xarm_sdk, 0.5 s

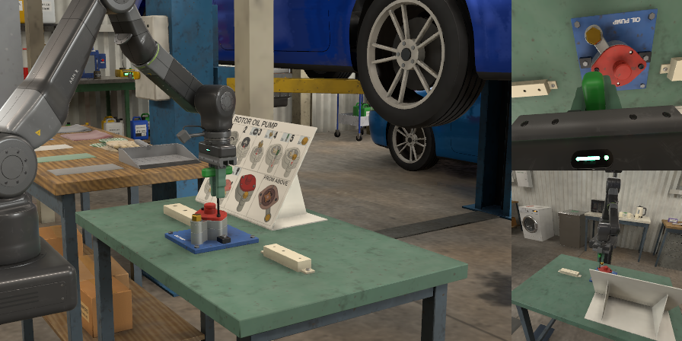R 597 126 932, 0 0 -100, -1 100 0, 17. Base. Camera -172 -1338 1298, 51 84 -19, 86 -52 -1
arm.set_servo_cartesian([596.9, 126.0, 932.4, -179.7, -0.1, -179.5])
arm.set_gripper_position(131)
base.move(0.0, 0.0, 0.0)

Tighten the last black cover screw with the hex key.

arm.set_servo_cartesian([597.6, 126.0, 932.6, -180.1, -0.3, -231.3])
arm.set_gripper_position(0)
base.move(-0.1, 0.1, 0.0)
